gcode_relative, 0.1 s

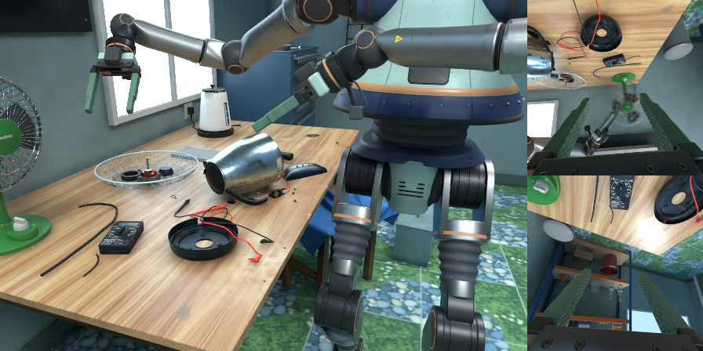R 267 -653 325, 65 22 -73, -33 94 -1, 80. L 268 -283 324, 5 -81 -59, 100 6 -1, 80. Camera 983 -30 489, -88 -32 -34, -34 94 0

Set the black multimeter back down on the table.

T1 G91 G1 X0.0 Y0.0 Z0.7
T2 G91 G1 X0.1 Y0.1 Z0.3
